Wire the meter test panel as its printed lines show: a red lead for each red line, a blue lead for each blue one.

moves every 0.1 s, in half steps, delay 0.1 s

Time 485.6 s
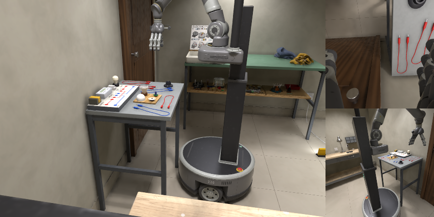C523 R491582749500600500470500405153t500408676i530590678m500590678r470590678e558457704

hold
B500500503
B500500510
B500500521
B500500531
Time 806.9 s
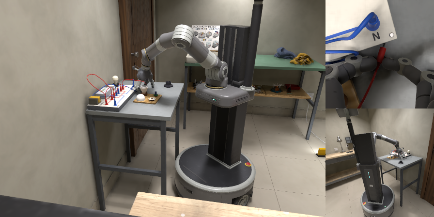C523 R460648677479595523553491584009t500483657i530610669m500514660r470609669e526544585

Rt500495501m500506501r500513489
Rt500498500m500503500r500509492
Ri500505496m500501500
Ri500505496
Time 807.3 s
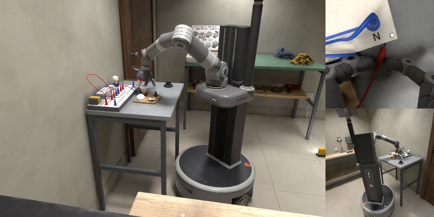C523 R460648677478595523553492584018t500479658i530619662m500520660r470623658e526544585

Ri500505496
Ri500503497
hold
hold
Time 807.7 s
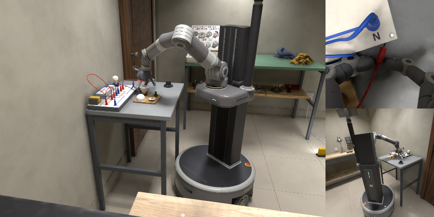C523 R460648677478595523553492584018t500478657i530624658m500520660r470624657e526544585

R500498500t500505500m500495500
hold
R500498500m500495500
Rt500503500m500495500
Rt500503500m500495500
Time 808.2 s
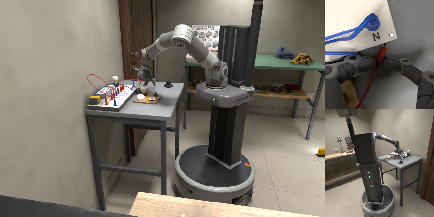C523 R460647677478595523553492584010t500482657i530625657m500515660r470624657e526544585

Rt500499500m500499500
Rt500502499i500498501m500496498r500499501
Rt500503499i500494505m500494497r500496504
Ri500493506r500495505
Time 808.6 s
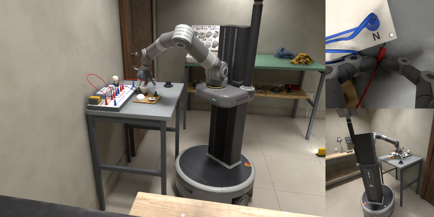C523 R460647677478595523553492584007t500483658i530624657m500513660r470624657e526544585

Rt500503498m500494497r500492506
Rt500504498i500492506m500494497r500492506
Rt500505497i500492506m500493496r500492506
Ri500492505m500492496r500492505
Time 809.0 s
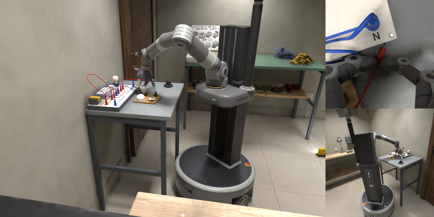C523 R460647677478595523553492584006t500483658i530616664m500512660r470616664e526544585

Rt500506497i500492505m500492496r500492505
R500500500i500492505m500491496r500492505
R503498500t500507496i500492504m500490495r500492504
R506498500500498497500i500495502m500490495r500495503
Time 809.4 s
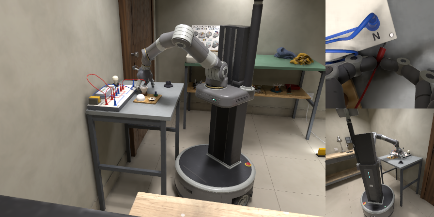C523 R460647677478595523553492584005t500483659i530606671m500511659r470607670e526544585

R510494499499496493500t500507497i500498501
R514490500496494490500i500501500m500494498
R514484503491490479500t500506497m500493497
R513478507485484464500t500506497i500499501m500492496r500499500
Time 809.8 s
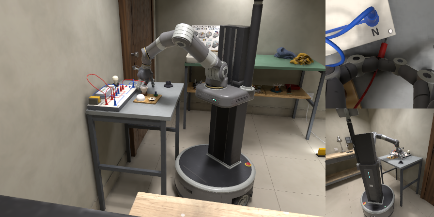C523 R463646677482596521550490586000t500487657i530602673m500506657r470602673e526542586

R504476513481478451500t500507496i500498501m500491495r500498501
R498478513484480457500t500508496i500497502m500490495r500497501
R497490508491490479500i500496502m500489495r500497502
Rt500508496i500496502m500489494r500496502
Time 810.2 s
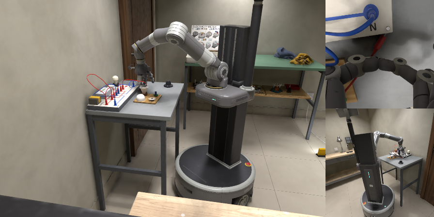C523 R465641679509599509534488593000t500488657i530600674m500506657r470600674e518542600

Rm500488494
R500500500i500497501r500497501
Ri500499500m500489494r500499500
R500496500501504504500t500502497i500509495m500497497r500509495
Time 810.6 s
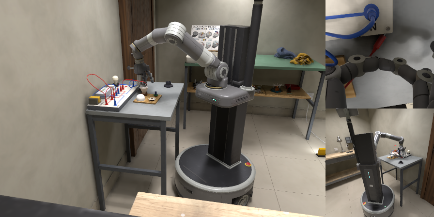C523 R465641679511599508533489594000t500488657i530596676m500505658r470595676e517542601

R499494501503508509500t500494500i500520489m500508501r500520489
R497492500505512514500t500489501i500519489m500515502r500521487
R499490501508516520500i500516489r500519486
R497490500511522526500t500494501i500511491r500512490
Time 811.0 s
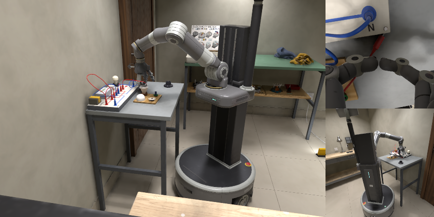C523 R464640679505599510539489591006t500483657i530613667m500512658r470613666e519541599

R496494501512528530500i500508493m500503501
R493502501512526530500r500503498
R496508501511522526500i500504496
R497508500507516519500t500501500m500499500
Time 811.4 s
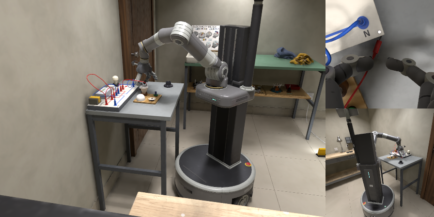C523 R463639680487597519558492581020t500477658i530622660m500520660r470625657e525541590

R497504500504510510500i500504496
hold
R500500500501500501500i500503497
hold
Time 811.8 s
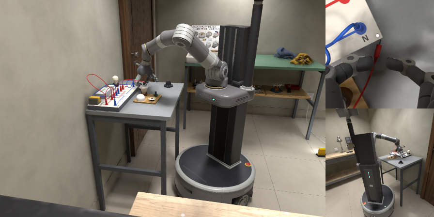C523 R462640680480595524565495576018t500478658i530622660m500520660r470625657e527543585

hold
hold
R500506500500502500500i500503497
R501514499500504500500
